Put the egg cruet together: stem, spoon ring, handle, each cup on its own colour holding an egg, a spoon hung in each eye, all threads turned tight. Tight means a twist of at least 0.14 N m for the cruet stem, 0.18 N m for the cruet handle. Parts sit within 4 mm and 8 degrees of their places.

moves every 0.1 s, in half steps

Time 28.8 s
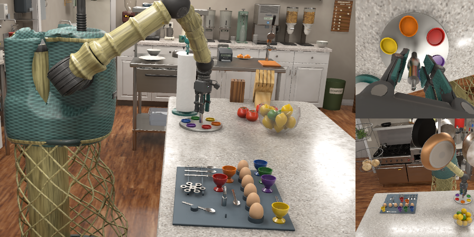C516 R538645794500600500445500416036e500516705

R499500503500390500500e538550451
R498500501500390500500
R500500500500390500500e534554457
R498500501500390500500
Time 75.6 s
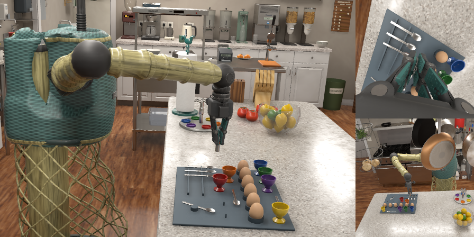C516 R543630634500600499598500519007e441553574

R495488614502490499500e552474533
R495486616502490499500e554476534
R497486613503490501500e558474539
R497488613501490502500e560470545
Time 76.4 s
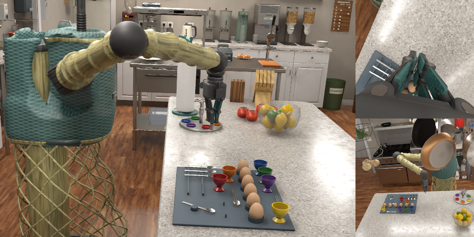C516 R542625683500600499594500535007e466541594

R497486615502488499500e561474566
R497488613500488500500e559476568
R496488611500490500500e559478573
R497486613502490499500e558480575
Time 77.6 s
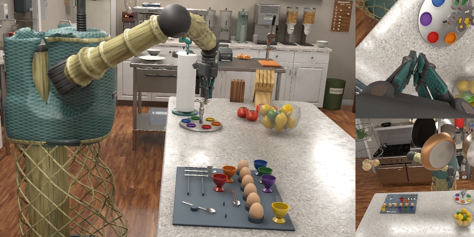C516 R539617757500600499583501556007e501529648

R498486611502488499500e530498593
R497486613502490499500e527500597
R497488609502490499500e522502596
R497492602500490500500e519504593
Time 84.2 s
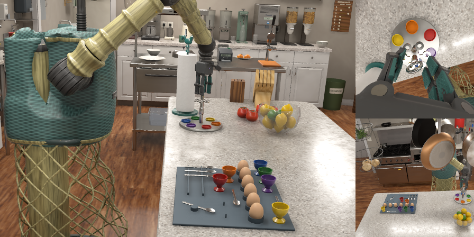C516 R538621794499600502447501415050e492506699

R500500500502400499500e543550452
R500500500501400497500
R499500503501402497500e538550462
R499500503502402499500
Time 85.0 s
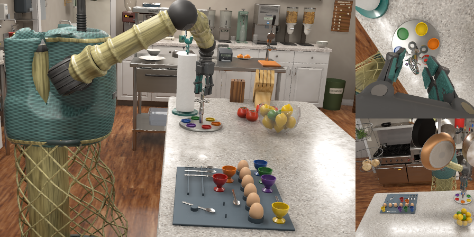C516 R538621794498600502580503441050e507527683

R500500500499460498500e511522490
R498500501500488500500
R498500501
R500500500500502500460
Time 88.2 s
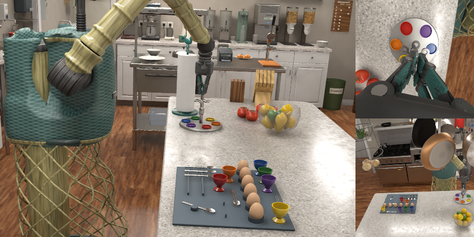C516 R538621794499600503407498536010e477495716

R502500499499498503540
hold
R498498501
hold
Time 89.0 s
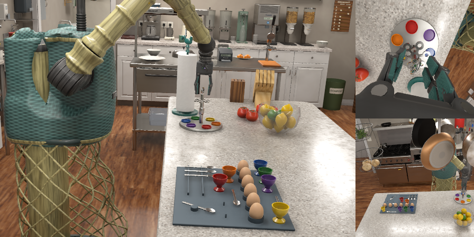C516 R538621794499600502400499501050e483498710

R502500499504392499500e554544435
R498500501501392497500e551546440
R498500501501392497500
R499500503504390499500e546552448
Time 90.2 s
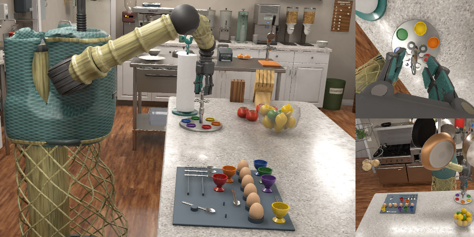C516 R538621794498600502577503437050e509531681

R498500501503392497500e523550481
R500498500501390497500
R500500500502392499500e519546487
R499500503502394499500e519548487
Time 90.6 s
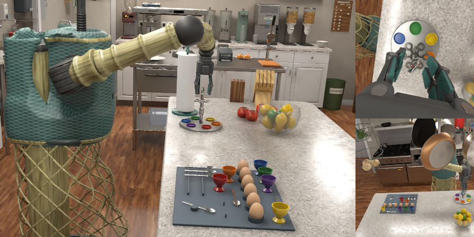C516 R538621794498600502599502514050e514541678

R499502503503396497500
R500500500503398497500e512536492
R498500501501396497500e513540494
R500500500501396497500e513540494
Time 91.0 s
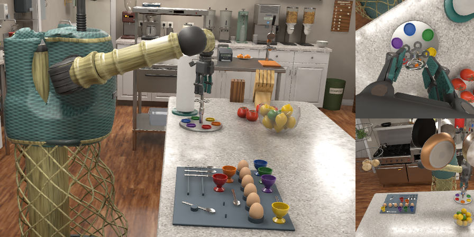C516 R538621794498600502560500580050e517550676

R500500500502396499500
R500500500504396499500e509532495
R498500501503396497500e509536495
R500500500503398497500e509536497
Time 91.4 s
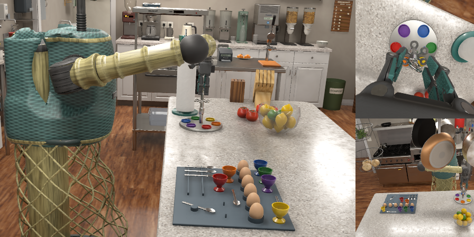C516 R538621794498600502487498599050e519557674

R500500500501396497500e508530499
R501500502502422499500
R498502501500464500500
hold
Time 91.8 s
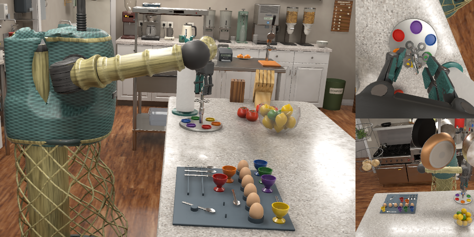C516 R538621794498600502437497578050e520562674

R498500501500500500460
R501498502500502500460
R500500500500502500460
R500500500500500500464
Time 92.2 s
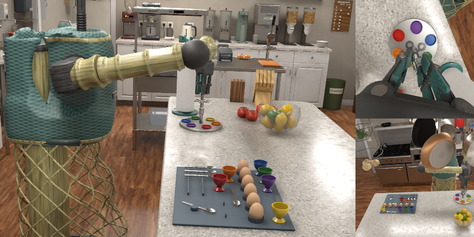C516 R538621794498600502437498578012e520561674

hold
hold
hold
R500498500500528500500e499500498
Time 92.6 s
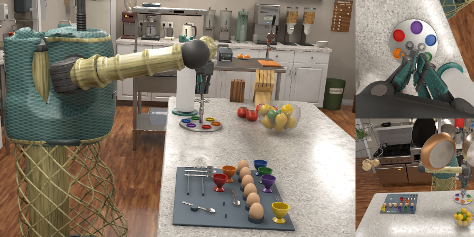C516 R538621794499600501437498578007e520561675

R500500500501570502500
R500500500499596503500e494474500
R500500500499604503500e492472503
R500500500499604504500e492472503
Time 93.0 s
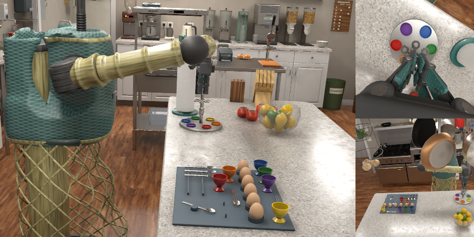C516 R538621794499600502496498600007e519556675

R500500500499604504500e493474504
R501500502498604505500
R500500500498604505500e489466506
R501500502499604503500e489468506
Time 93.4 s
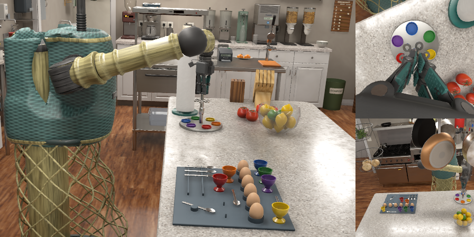C516 R538622794499600501567500574007e516549676

R501500502499606503500
R501500502499604503500e486462509
R501500502497608503500e486464509
R501500502497608503500
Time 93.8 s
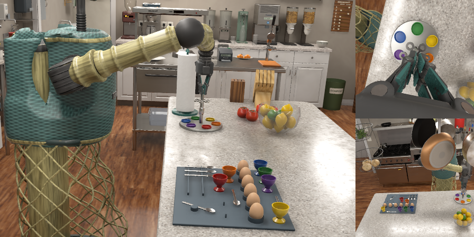C516 R538621794499600502600501504007e513541678

R501500502497610503500e481454517
R501500502498610505500
R503500501496608506500e478454522
R503500501496610506500e477454527
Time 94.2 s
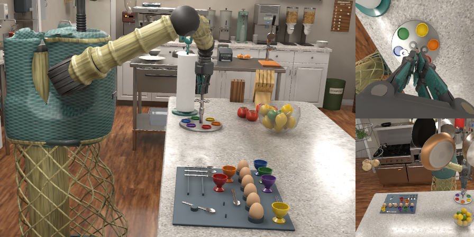C516 R538621794500600503570502429007e508530681

R503500501496610506500
R503500501498610505500e472450529
R502500499498610505500
R502500499499610504500e469452532
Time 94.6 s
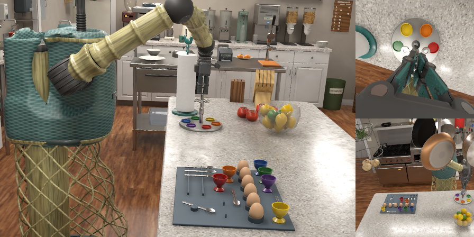C516 R538621794499600502496502400007e502518688

R502500499499608504500
R504500499497610503500e461450541
R504498499497612503500
R504498499497610503500e454450552
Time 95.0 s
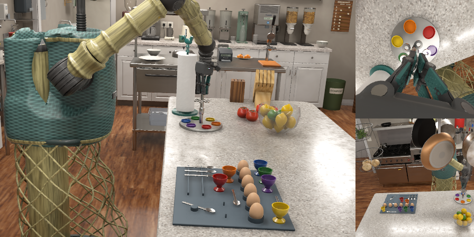C516 R538622794498600503424500435007e494507697

R503498497496610501500e452454557
R503498497494610502500
R503498497494610502500e446458569
R503498497494598502500
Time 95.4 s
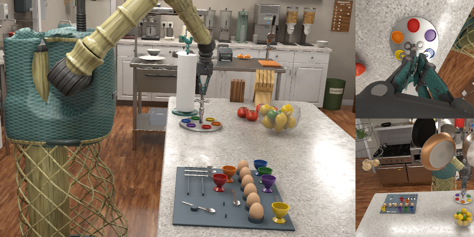C516 R538622794499600504401498513007e483498709

R503498497494558502500
R503498497494520502500
hold
hold
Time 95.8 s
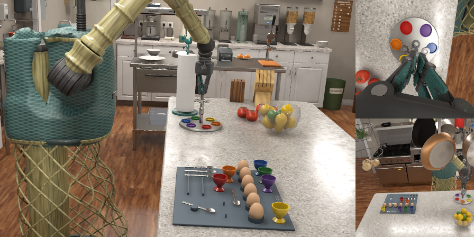C516 R538622794499600503408498538007e478495715

R503498497497500503540
R503498497497500503540
R501500497499498503540
hold
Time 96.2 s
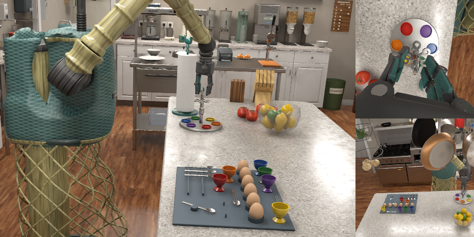C516 R538621794498600503408498538049e479495715

hold
hold
R500500500500490500500e508504491
R500500500499450498500e527518468
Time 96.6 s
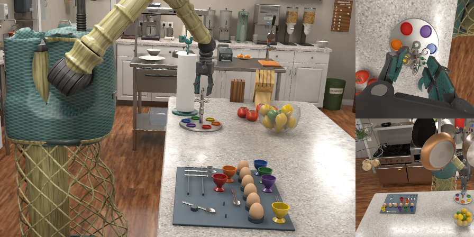C516 R538621794498600502406498535050e479496714

R500500500501410497500
R500500500504394499500e551538438
R500500500504392499500e553544438
R498500501501392497500e552548442
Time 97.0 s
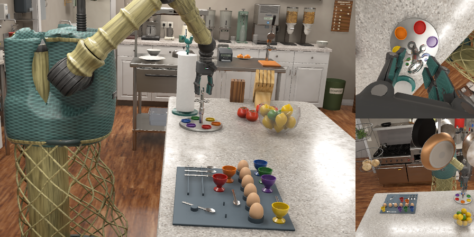C516 R538621794498600502407499462050e490503702

R499500503501392497500
R499500503504392499500e544552451
R498500501504390499500e544558451
R500500500501390497500
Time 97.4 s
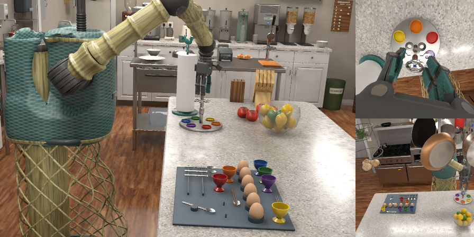C516 R538621794498600502464502407050e499515691

R500500500501390497500e536554464
R499500503502392499500
R500500500504392499500e533558467
R500500500503392497500e531556473
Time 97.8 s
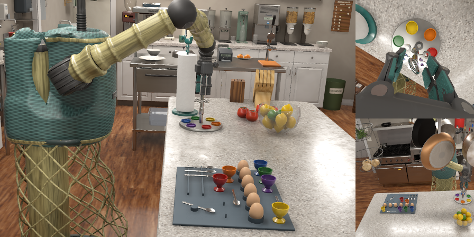C516 R538621794498600502543503410050e507526683

R498500501503390497500
R499500503501392497500e524550483
R499502503501390497500
R500502500502392499500e520548485
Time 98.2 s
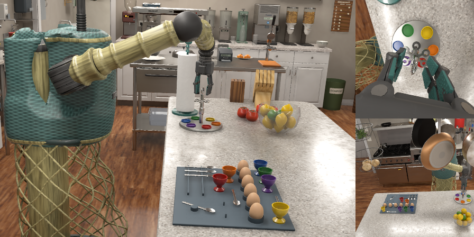C516 R538621794498600502596502471050e512537679

R500500500504394499500e520550485
R500500500503394497500
R498500501501394497500e514540491
R499500503501396497500
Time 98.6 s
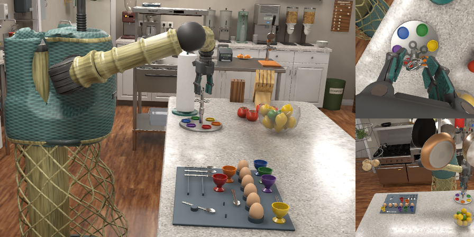C516 R538621794498600502587501549050e516547676

R500500500501396497500e513540494
R500500500503398497500
R498500501504398499500e511536494
R498500501502396499500e511538494
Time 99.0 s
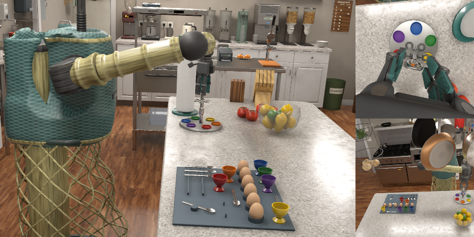C516 R538621794498600502528498596050e518554675

R500500500501396497500
R502500499503396497500e508530497
R500500500503396497500e508532497
R500502500501422497500
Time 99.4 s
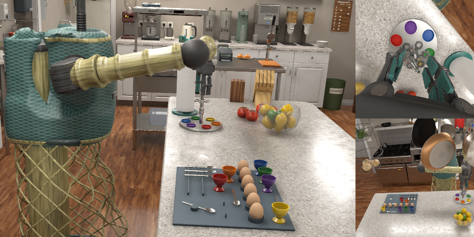C516 R538621794499600502452497587050e520561674

R498500501500466500500
R499498503
R498500501500500500460
R500500500500502500460
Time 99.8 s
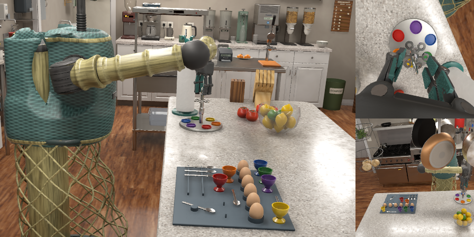C516 R538621794498600502439498579046e520562674

R500500500500502500460
R500498500500500500476
hold
hold
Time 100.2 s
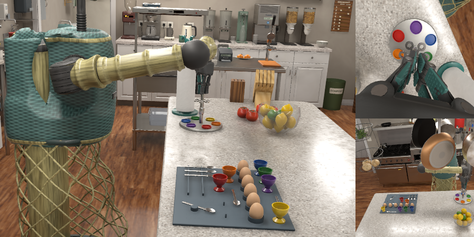C516 R538621794499600501439498579007e520562674

hold
R500498500501528502500e500500500
R500498500501570502500e497490499
R500498500499594503500e495480498
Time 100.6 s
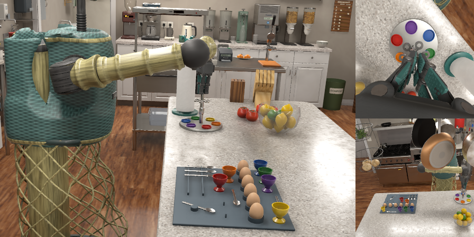C516 R538622794499600502469498595007e520560674

R500500500499602503500
R500500500499604504500e492470503
R500500500498606505500e493474504
R500498500498604505500e491470505
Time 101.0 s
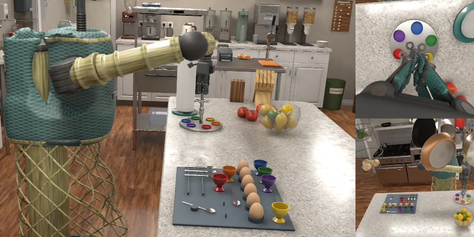C516 R538622794499600501545499589007e518553675

R500498500499604504500e491470505
R501498502499604503500
R501498502499604503500e488464508
R501498502499606503500
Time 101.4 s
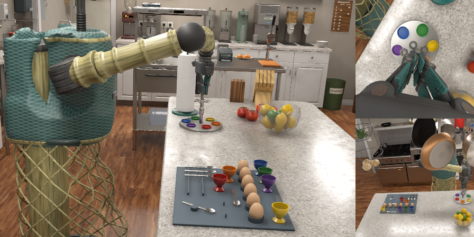C516 R538622794499600502595500532007e515546676

R501498502497606503500e487464511
R501498502497608503500
R501498502497608503500e482456517
R501500502495608504500
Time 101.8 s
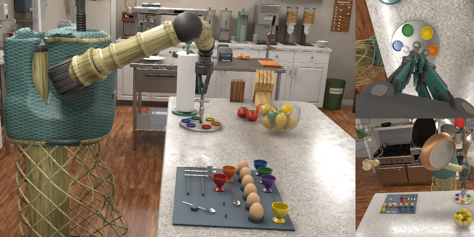C516 R538622794500600503589502454007e512537678

R503500501496610506500e479452524
R503500501496610506500e479456524
R503500501498610505500
R503500501498608505500e474452528
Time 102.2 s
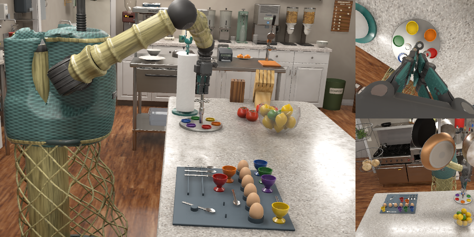C516 R538621794500600502526502403007e506525684

R503500501498608505500
R504500499499608504500e471454531
R504500499499608504500
R504498499497610503500e463452540
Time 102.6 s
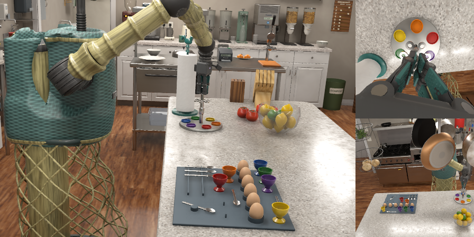C516 R538622794498600503448501414007e499514691

R504498499497610503500
R504498499497612503500e456448549
R503498497496610501500e453450554
R503498497494608502500
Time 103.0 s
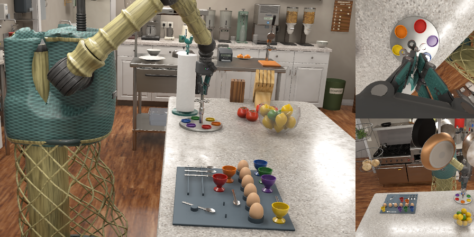C516 R538622794498600504402499480007e490504701

R503498497494608502500e445456568
R503498497494600502500
R503498497494560502500e469480545
hold
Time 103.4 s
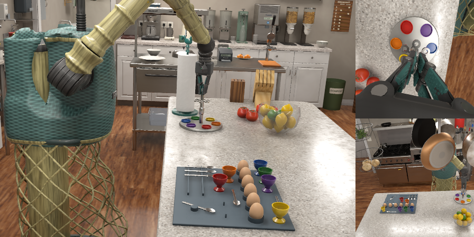C516 R538622794500600504407498537007e480496712

hold
R503498497497500503540
R503498497497500503540
R503498497496498501540
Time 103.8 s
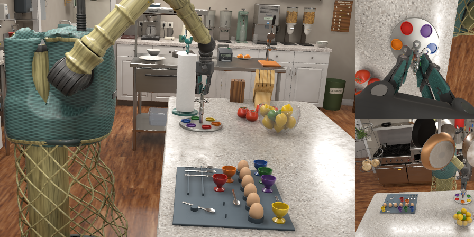C516 R538621794499600503407498537033e480496712

R500500500498498501529
R498500501
hold
hold
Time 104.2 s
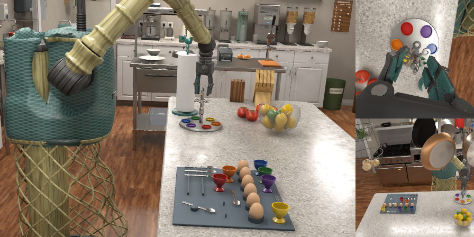C516 R538621794499600502407498537050e480496712

R498500501500472500500
R499500503500428500500e538526455
R500500500502400499500
R501502497504390499500e554546435
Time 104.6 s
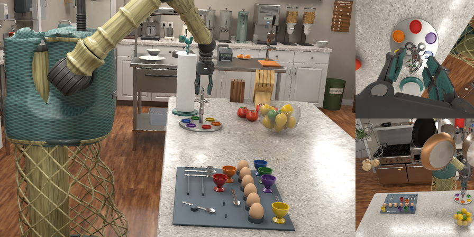C516 R538621794498600502402499482050e487501705

R500500500503392497500e551548440
R499500503503392497500
R499500503502390499500e544552451
R500500500502392499500e543556453
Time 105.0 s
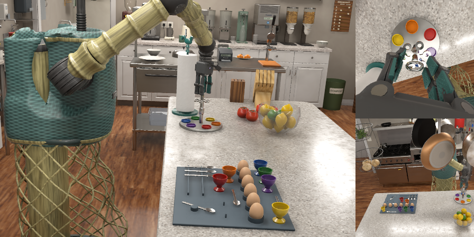C516 R538621794498600502447501415050e497512693

R500500500503392497500e540556457
R498500501503392497500
R498500501501390497500e533556467
R501500502501392497500
